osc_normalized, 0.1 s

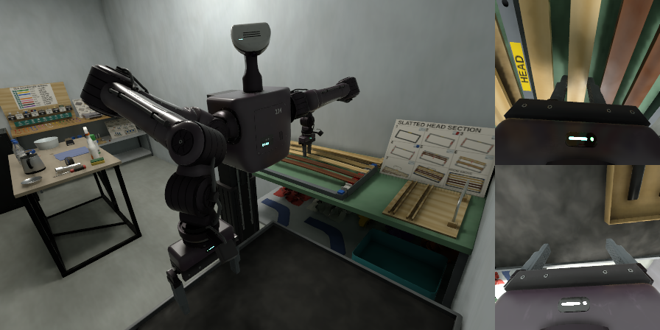R 387 -475 1042, 0 0 -100, 0 -100 0, 110. L -101 569 862, 0 0 -100, 0 -100 0, 38. Base. Camera 708 -633 1441, -69 60 -40, 68 72 -9

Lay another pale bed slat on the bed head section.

[0.000, 0.000, 0.000, 0.000, 0.000, 0.000, -1.00, 0.000, 0.000, -0.007, 0.000, 0.000, 0.000, 1.00, 0.000, 0.000, 0.000]
